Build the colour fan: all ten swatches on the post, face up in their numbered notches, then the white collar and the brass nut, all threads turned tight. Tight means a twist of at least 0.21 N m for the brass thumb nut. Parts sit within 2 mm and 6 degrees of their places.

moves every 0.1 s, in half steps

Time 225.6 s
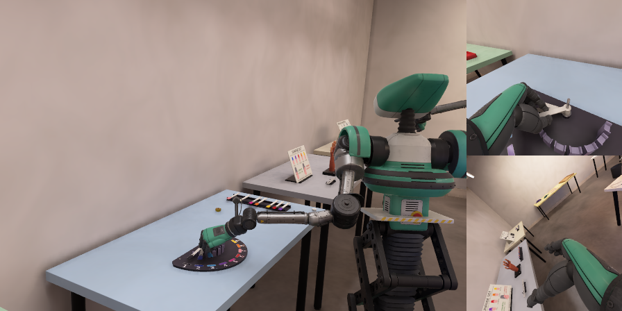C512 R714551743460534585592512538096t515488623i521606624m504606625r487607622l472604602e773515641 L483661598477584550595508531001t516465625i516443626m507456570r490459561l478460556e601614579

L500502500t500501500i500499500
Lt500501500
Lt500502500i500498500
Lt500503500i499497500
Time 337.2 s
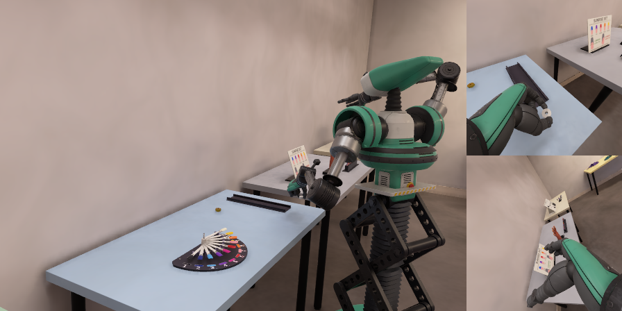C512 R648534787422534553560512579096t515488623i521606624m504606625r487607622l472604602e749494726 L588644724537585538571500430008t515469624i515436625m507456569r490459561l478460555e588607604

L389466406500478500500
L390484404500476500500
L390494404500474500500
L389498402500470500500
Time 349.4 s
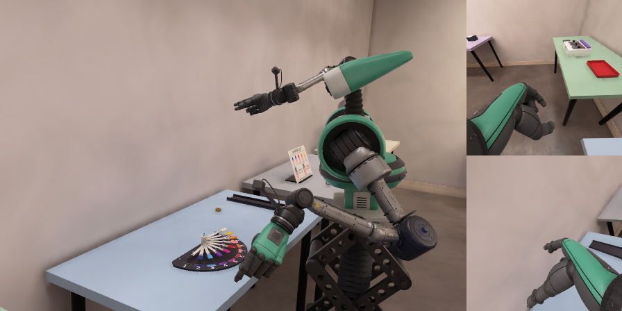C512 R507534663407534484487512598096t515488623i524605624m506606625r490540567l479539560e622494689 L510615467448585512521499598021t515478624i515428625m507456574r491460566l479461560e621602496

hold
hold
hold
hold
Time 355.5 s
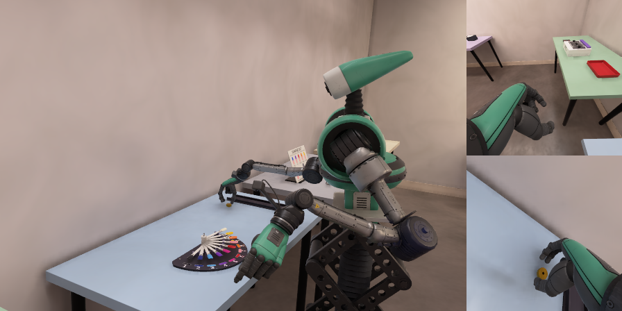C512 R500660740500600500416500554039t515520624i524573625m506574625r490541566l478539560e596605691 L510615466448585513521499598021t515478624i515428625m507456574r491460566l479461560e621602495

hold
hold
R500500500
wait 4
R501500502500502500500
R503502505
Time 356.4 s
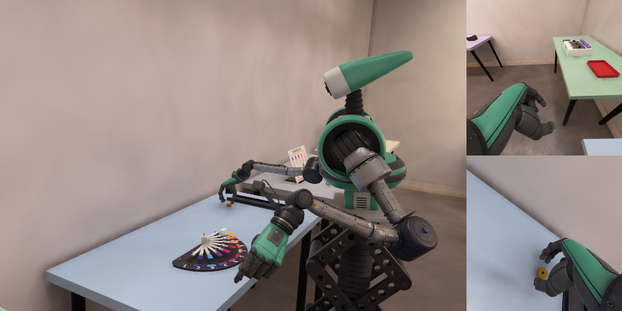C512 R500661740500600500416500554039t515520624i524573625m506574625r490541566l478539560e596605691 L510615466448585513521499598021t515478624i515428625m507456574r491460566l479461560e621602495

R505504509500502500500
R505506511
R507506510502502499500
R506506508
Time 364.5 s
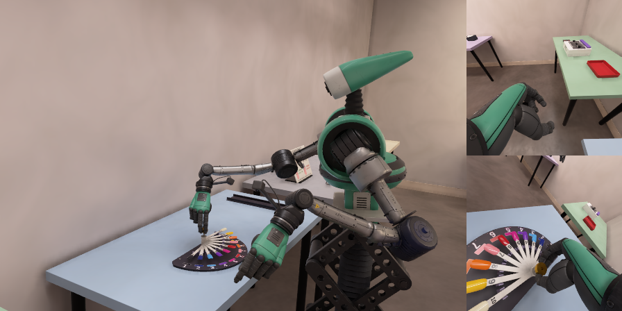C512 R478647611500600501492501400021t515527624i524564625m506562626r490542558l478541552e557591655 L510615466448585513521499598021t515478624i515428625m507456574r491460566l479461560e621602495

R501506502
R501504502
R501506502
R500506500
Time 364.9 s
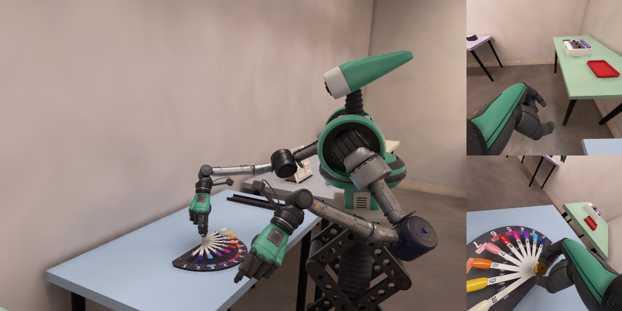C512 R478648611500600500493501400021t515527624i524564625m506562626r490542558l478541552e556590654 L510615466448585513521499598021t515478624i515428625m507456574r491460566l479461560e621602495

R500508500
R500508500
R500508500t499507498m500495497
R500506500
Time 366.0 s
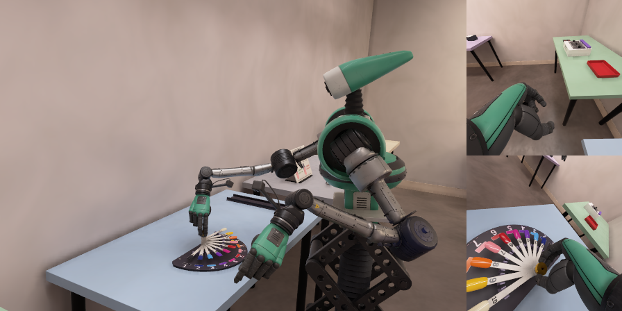C512 R478650611501600501492501400021t515527624i524564625m506563625r490542558l478541552e556590654 L510615466448585513521498598021t515478624i515428625m507456574r491460566l479461560e621602495

R503500501500516500500t500510498i500496499m500493498
R503502501501534502500t500513496i499494498m500492497r500501499l500500499
R503504501501566502500t501514497
R503504501500594500500m499491497r500501499
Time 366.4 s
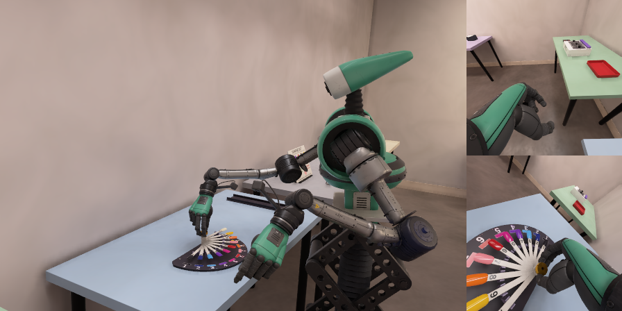C512 R478650611500600501461501408020t513528624i524563625m506563625r490543557l478541552e562597659 L510615466448585513521498598021t515478624i515428625m507456574r491460566l479461560e621602495

R503502501498610501500r500500499
R502502499498614501500
R501502497499614503500
R501502497499612503500
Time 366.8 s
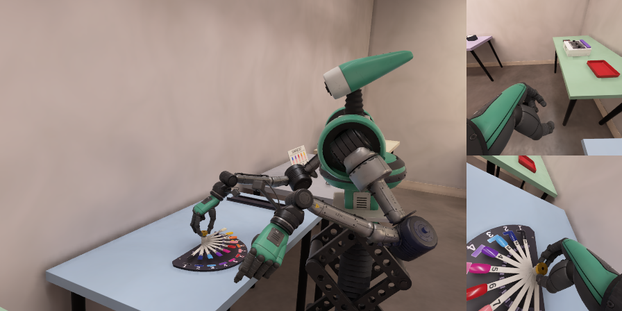C512 R478650611500600500407500463020t513528624i524563625m505562625r490543556l478541551e573608662 L510615466448585513521499598021t515478624i515428625m507456574r491460566l479461560e621602495

R501502497501612502500
R501502497500614500500
R501502497500614500500t503513496e476490436
R501502497500606500500t503510497i500496499m500493497e452466459
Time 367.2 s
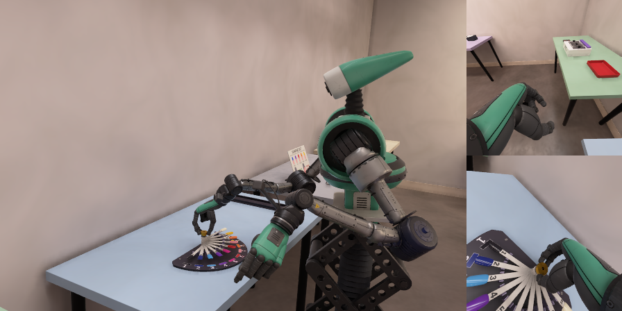C512 R478650611500600499408500540020t513528624i524563625m505563626r490543556l478541551e574611649 L510615466448585513521499598021t515478624i515428625m507456574r491460566l479461560e621602495

R500500500503568501500t501503500i500498500m500497499e456466484
R502500499503524501500t500499500i500501500m500501500
Rt500499500
Rt500498500i500502500m500502500e496494505
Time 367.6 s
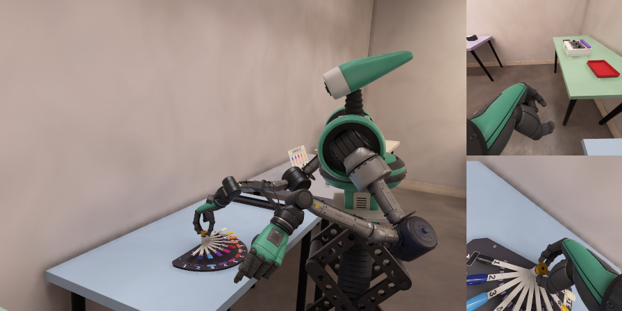C512 R478650611499600500417499556024t513527624i524565625m505565626r490543556l478541551e569607648 L510615466448585513521499598021t515478624i515428625m507456574r491460566l479461560e621602495

Rt500498500i500502500m500502500
Rt501495500i500506500m500506500r500499501l500499501
Rt501496500m501507499r500498504l501499504
Rt502498500i500503500m501504499r500499503l500499503
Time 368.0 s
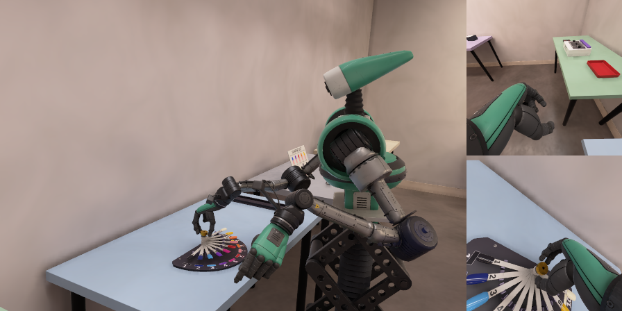C512 R478651611499600500417499556034t514522624i524571625m506571625r490541559l478540554e569606648 L510615466448585513521499598021t515478624i515428625m507456574r491460566l479461560e621602495

R498500501499478498500m501501500r500499506l501499506
R498502501499434498500r500499505
R499504503499396498500r500499505l501499504
R502502504499378498500r500500502
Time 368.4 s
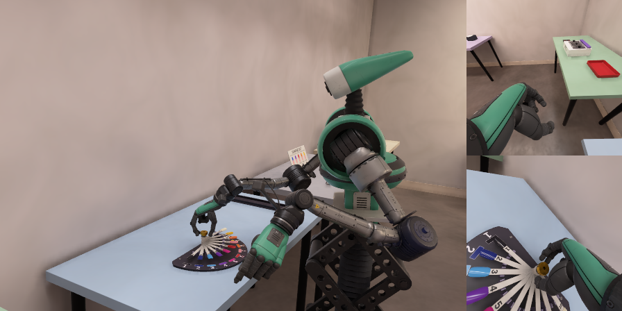C512 R478651611501600500400501509034t515522624i524571625m506571625r490540565l479539559e571607657 L510615466448585513521498598021t515478624i515428625m507456574r491460566l479461560e621602495

R501498502497378499500r500500502l500500501e497470582
R500498500497384499500
R498498501497390499500t500503500i500497500m500496500
R500498500497394499500t500505500i500496500m500495500
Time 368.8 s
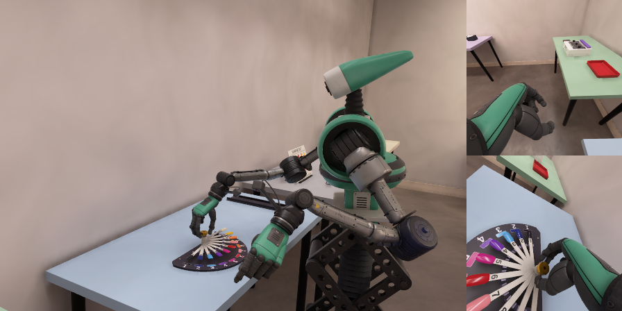C512 R478651611502600501424502435031t515524624i524569625m506569626r490540566l479539560e568600669 L510615466448585513521499598021t515478624i515428625m507456574r491460566l479461560e621602495

R500498500496396500500i500496500m500495500e449444492
R498496501496404500500t500504500i500496500m500495500
R495494503498414501500t500504500i500496500m500499500
R497498499500420500500t500504500i499500500
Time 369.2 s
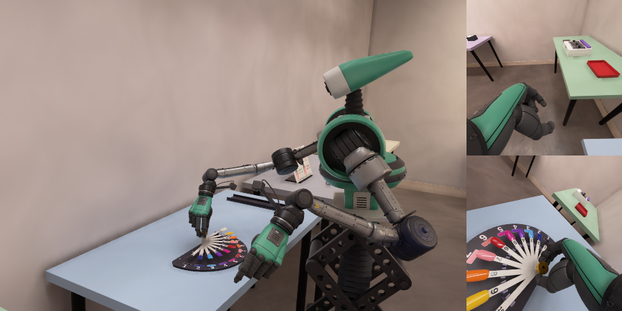C512 R478651611501600501479501402024t515527625i524566625m506566626r490540566l479539560e558590664 L510615466448585513521499598021t515478624i515428625m507456574r491460566l479461560e621602495

R500498500500438500500t500502500i499499500m500497499
R502498499497464499500t500508498i499496499m500494498r500500498l500500498e472462454
R501498502500500500500t501513496i499492498m500492497r500500497l501500497
R499500503502538499500t501514496
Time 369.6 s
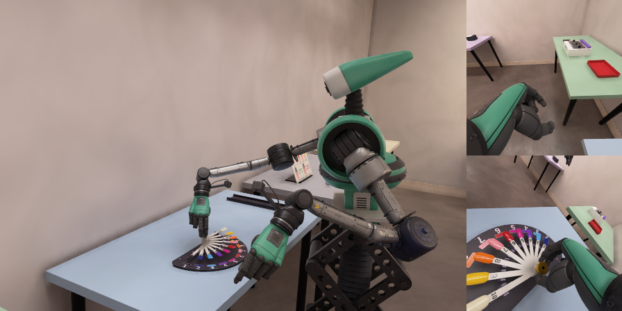C512 R478651611501600500496501400021t515529624i524565625m506564625r490540564l479539558e552584655 L510615466448585513521498598021t515478624i515428625m507456574r491460566l479461560e621602495

R501500502500562500500t501515496i499492498m500492498r500500497l501501497e537532586
R503500501498572501500r500500497
R503500501501580502500m499492497r500500497l500500498
R502500499500588500500t501514496r500500497l500500498
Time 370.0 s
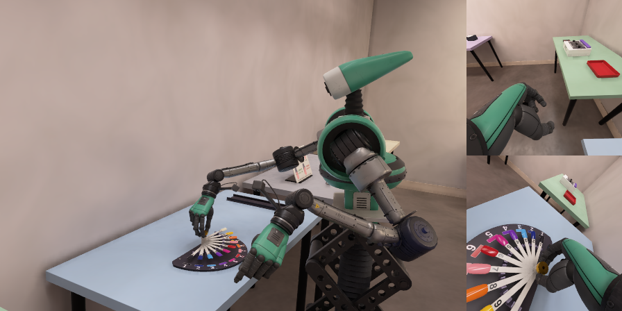C512 R478651611501600501446501416020t515529624i524565625m506564626r490540561l479540555e560589671 L510615466448585513521498598021t515478624i515428625m507456574r491460566l479461560e621602495

R502500499500590500500
R502500499500590500500i499493498r500501497l500501498
R502500499501590502500
R502500499501598502500
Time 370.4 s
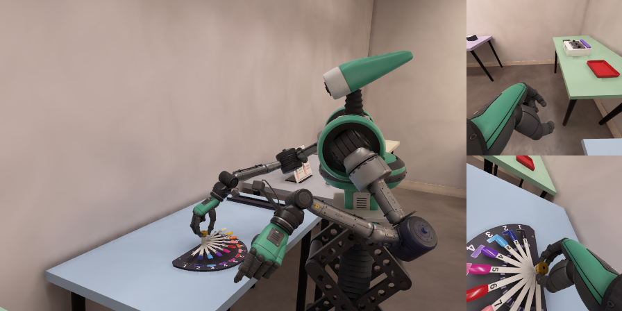C512 R478651611501600499407501464020t514529624i524564625m506564625r491541558l479541552e564592676 L510615466448585513521499598021t515478624i515428625m507456574r491460566l479461560e621602495

R502500499501610502500r499501499l500501499
R500500500503622501500
R500500500503628501500e480518400
R500498500503606501500t501508498i499496499m500496499
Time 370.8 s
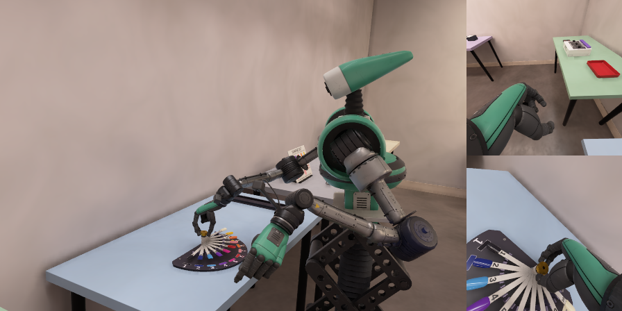C512 R478651611500600498411501545020t514529624i524564625m506564625r490542557l478541552e564598662 L510615466448585513521499598021t515478624i515428625m507456574r491460566l479461560e621602495

Rt500501500i500499500m500499500
R501500502502492499500t500499500i500501500m500501500
R501500502501432497500t500499500i500502500m500502500
R501500502501394497500t500499500i500503500m500502500
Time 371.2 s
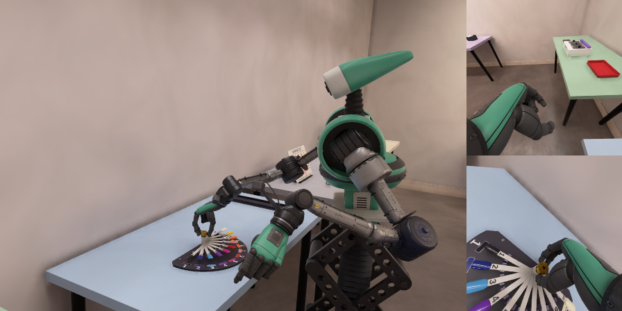C512 R478651611501600500405501530025t514527625i524566625m506566626r490542557l478541552e563598661 L510615466448585513521498598021t515478624i515428625m507456574r491460566l479461560e621602495

R501500502499378498500t500498500i500503500m500503500e514474589
R500500500498382501500t500495500i500505500m500505500r501499502l501498502
R500498500498394501500t501496500i500503500r500499504l500499503
R500498500497404499500t501503500i500498500m500498500r500499508l500498507
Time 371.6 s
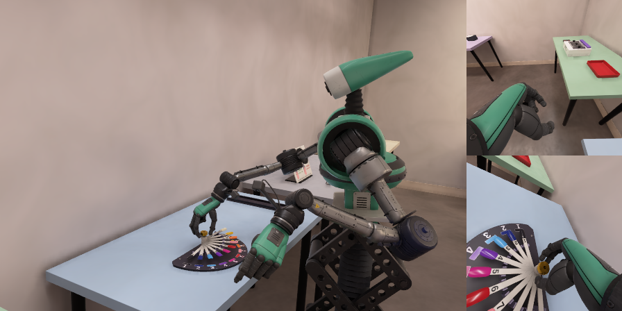C512 R479651611501600501412501453033t514523625i524571625m506571626r490540560l478540554e565593675 L510615466448585513521499598021t515478624i515428625m507456574r491460566l479461560e621602495

R499498503497408499500t501507500i500495500m500494499r500500507l500499506e479466506
R496498502497410499500i500495500r500500505
R496496502498412501500t500505500i500495500m501499500
R497496499497416499500t500502499i499498499m501499499e465480446
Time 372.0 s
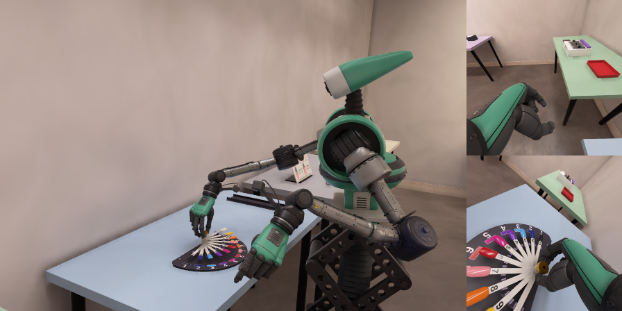C512 R478651611501600501455501411023t515529625i524566626m506567626r490540566l478539559e560588672 L510615466448585513521499598021t515478624i515428625m507456574r491460566l479461560e621602495

R500498500497420499500t500507498i499497499m500497499r500500499l501500499
R498498501500422500500t500512496i499494498m499494498r500500497l501500497
R499496498498440501500t500514496i499493498m499493498
R501496497498468501500i499492498r500500497l501500497
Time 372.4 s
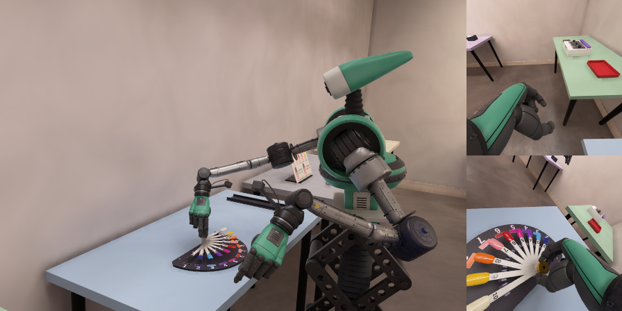C512 R478651611501600500500500400021t516530624i524565625m506565625r490540563l479539557e552583656 L510615466448585513521499598021t515478624i515428625m507456574r491460566l479461560e621602495

R500498500500510500500i499493498r500500497
R500498500503546501500t500514496r500500497l500500498
R500498500503566501500i499494499r500500497l500500498
R502498499501572502500e536514583
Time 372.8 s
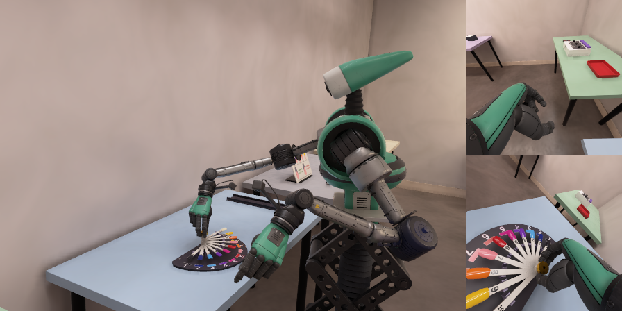C512 R478651611502600501469501405020t514530624i524565625m505565625r490540560l479539554e556586665 L510615466448585513521499598021t515478624i515428625m507456574r491460566l479461560e621602495

R500498500498576501500r500501497l500501498
R500500500498580501500
R502500499500582500500
R502500499500584500500t502514496i499494498r499501498l500501499
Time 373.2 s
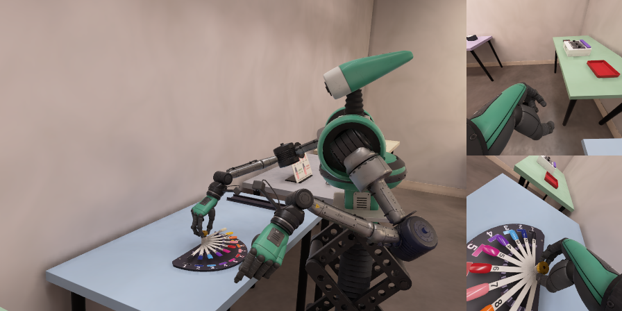C512 R478651611501600500424501435020t514530624i524565626m505565625r490541558l479540552e561586677 L510615466448585513521499598021t515478624i515428625m507456574r491460566l479461560e621602495

R500500500500584500500
R500500500500588500500
R500500500502604499500r500502499l500501499
R498500501502620499500e490530437
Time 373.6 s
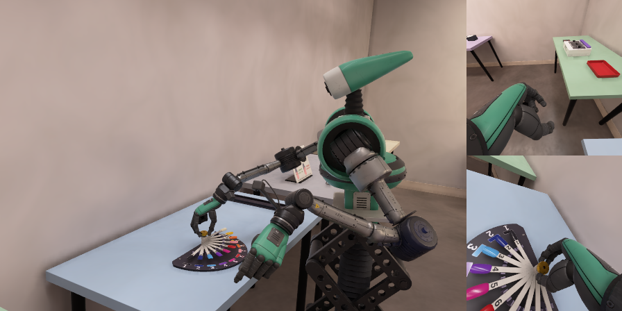C512 R478651611501600499400501496020t514530624i524565625m505565625r490543556l478542551e563591674 L510615466448585513521499598021t515478624i515428625m507456574r491460566l479461560e621602495

R499498503503628501500
R499498503503616501500t502510498i499496499m500496499
R499498503503572501500t500503500i500499500m500499500r500499500
R499498503502514499500t499500500i500501500m500501500
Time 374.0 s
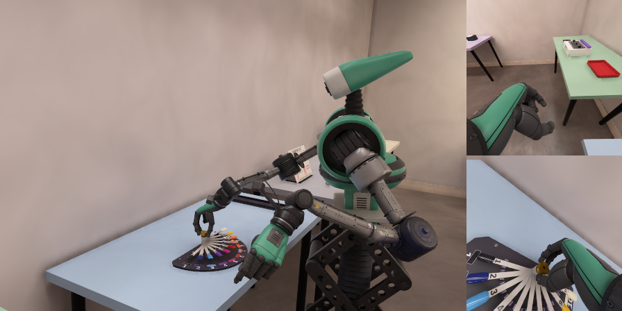C512 R478651611500600499417500556022t514528625i524565625m505565626r490543556l478542551e560595659 L510615466448585513521498598021t515478624i515428625m507456574r491460566l479461560e621602495

R500500504502450499500t500499500i500502500m500502500e506490546
R502500504501404497500t501499499i500503500m500502500
R504502503501380497500t500499499i500503500m500503500
R503500501499378498500t500496499i500505500m500504500r500499502l500499501e513466574
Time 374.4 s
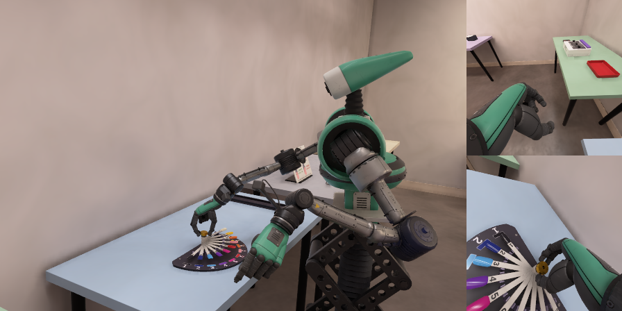C512 R478651611501600500400501494027t514527624i524568625m506568625r490542556l478542551e562592671 L510615466448585513521499598021t515478624i515428625m507456574r491460566l479461560e621602495

R502500499497392499500t500496500i500503500r500497503l500500503
R498498501497406499500m501502500r500499506l500499503
R500500500497414499500t501504501i500495500m501495500r500499509l501498508
R499498503496416500500r500500507e484478495
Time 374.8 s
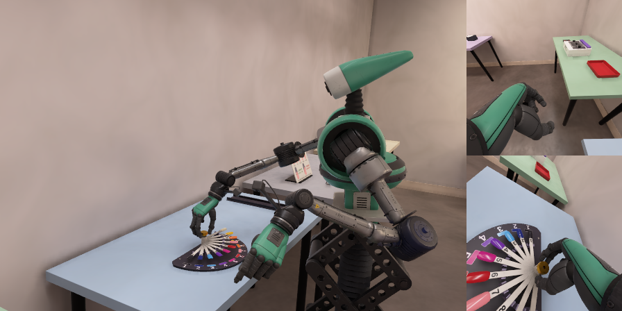C512 R479651611501600501425502434028t515525625i524568625m506568626r490540564l478539557e561586677 L510615466448585513521499598021t515478624i515428625m507456574r491460566l479461560e621602495

R498498501497418499500t501505500i500495500m500494500
R498498501498420501500t500506500m500499500
R500498500497422499500i499499500
R500500500497422499500t500503499i499497499m500497499
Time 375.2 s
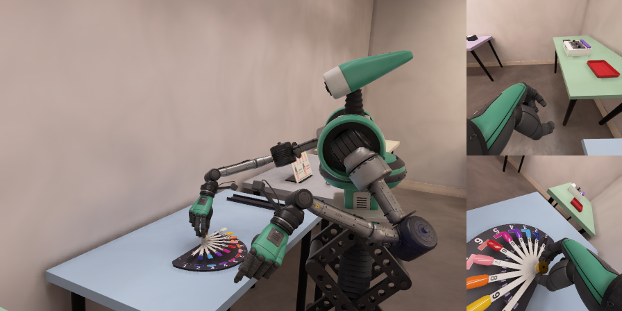C512 R478651611501600500471500404023t515529625i524567626m506567626r490540566l479539560e557584670 L510615466448585513521499598021t515478624i515428625m507456574r491460566l479461560e621602495

R499498498500424500500t500507497i499494498m500493497r500501498l500500498
R501498497500446500500t501512496i499491498m500491497r500500497l501500497
Rt501514496r500500497
R501498502501518502500i499494499r500500497l501501497
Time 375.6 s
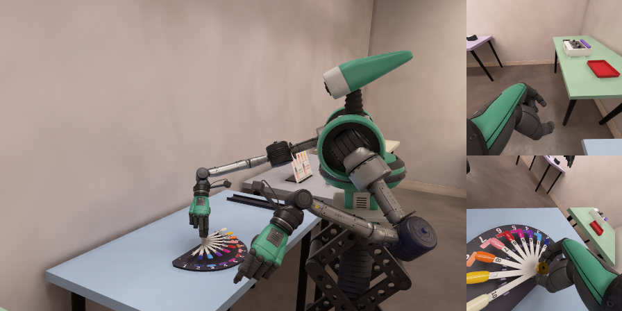C512 R478651611502600500500500400021t515528624i524564625m506564625r490540563l479539557e551581655 L510615466448585513521498598021t515478624i515428625m507456574r491460566l479461560e621602495

R501498502501550502500r500500497
R502500504500568500500r500500497l500500498e534516593
R501500502500574500500r500500497l500500498
R503500501500578500500
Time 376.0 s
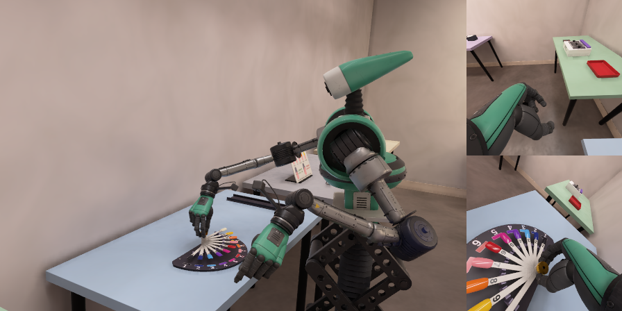C512 R478651611502600500455501411020t514529624i524564626m507565626r490540560l479540554e557584670 L510615466448585513521498598021t515478624i515428625m507456574r491460566l479461560e621602495

R503500501500580500500i499494498r500501497l500501498e528508551
R503500501500582500500
R503500501501584502500
R502500499501584502500m499492497r499501499l500501498
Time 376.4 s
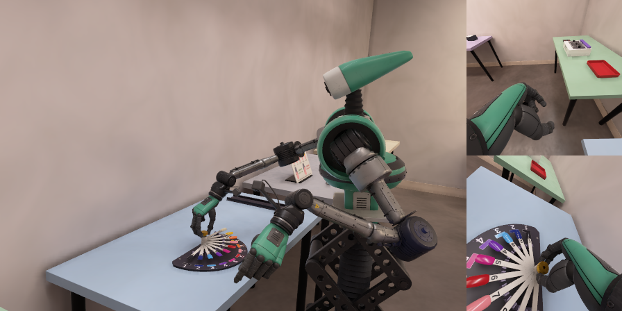C512 R478651611501600499414501450020t514530624i524565625m507566626r490541557l479541552e561585678 L510615466448585513521498598021t515478624i515428625m507456574r491460566l479461560e621602495

R500500500503590501500
R500500500502606499500
R499500503503620501500t503513496r500501499
R499500503503628501500
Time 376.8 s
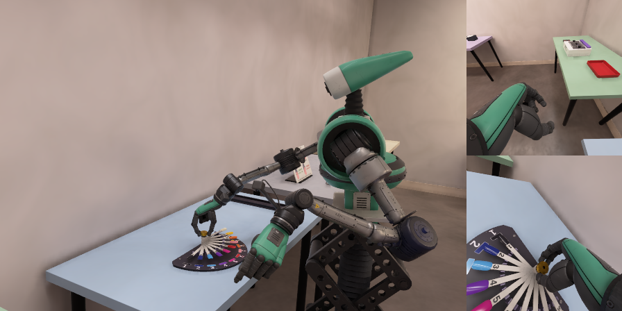C512 R478651611501600498403501522020t515530624i524565625m506565625r490542556l478542551e562592671 L510615466448585513521499598021t515478624i515428625m507456574r491460566l479461560e621602495

R499498503503610501500t501508498i499496499m500495498e479514407
R501498502503562501500t499502500i500499500m500499500r500500501
R501498502504518500500t499500500i500501500m500502500r500499501
Rt500499500i500502500m500502500
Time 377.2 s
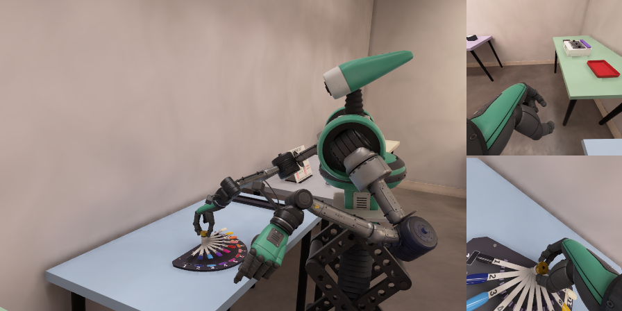C512 R478651611500600499418501557023t514528625i524566626m506566626r490542557l478542551e559593659 L510615466448585513521499598021t515478624i515428625m507456574r491460566l479461560e621602495

Rt500499500i500503500m500503500
Rt500498500i500503500m500503500
Rt500495500i500504500m500504500r500500502l500499502
R500500500500498500500r500498503l500498505
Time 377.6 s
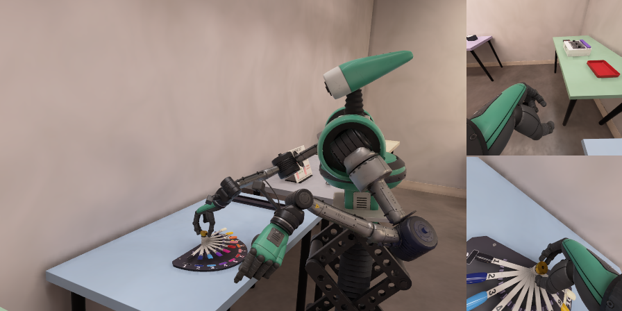C512 R479651611501600500418501557031t514524625i524570626m506570626r490541558l478541552e559593659 L510615466448585513521498598021t515478624i515428625m507456574r491460566l479461560e621602495

R500500500498466501500r500499506l500499504
R500500500498418501500
R499500503500386500500t501500500r500499503l501498503e520478591
R501500502500376500500r500500502l501498503
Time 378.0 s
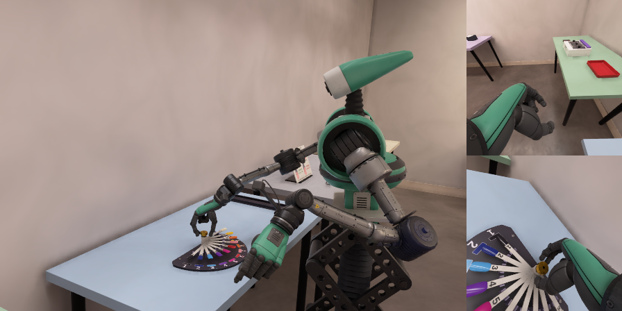C512 R478651611501600500400501503034t515522625i524571626m506571626r490539564l479539557e561592670 L510615466448585513521499598021t515478624i515428625m507456574r491460566l479461560e621602495

R500500500497386499500r500500502
R500500500497402499500l500500502
R498496501498412501500t500502500i500498500m500498500r500501502l500501502
R500498500498416501500t500506500i500494500m500494500e483470502
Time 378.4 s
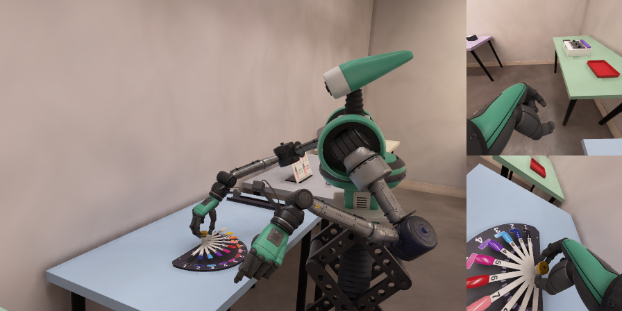C512 R478651611501600501421501438032t515524625i524570626m506570626r490540566l479539559e561586677 L510615466448585513521498598021t515478624i515428625m507456574r491460566l479461560e621602495

R498498501498418501500
R496496502497420499500t500505500i500494500m500494500
R497498499497420499500t500505500i500499500m500499500
R499498498498420501500t500502500
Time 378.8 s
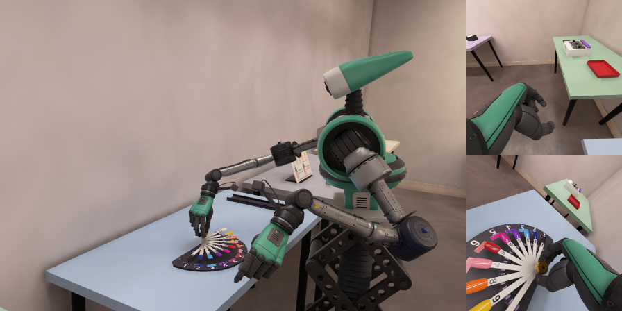C512 R478651611501600500466500406023t516528625i524566626m506565626r490541566l479539560e557584671 L510615466448585513521499598021t515478624i515428625m507456574r491460566l479461560e621602495

R500498500500422500500t500505499i499495499m500497499r500500499l500500499
R500498500500436500500t500510497i499492498m500494498r500500497l500500497
R501498497500462500500t500514495i499490497m500491496l501500497
R500498500501500502500i499492498m500492497r500500497
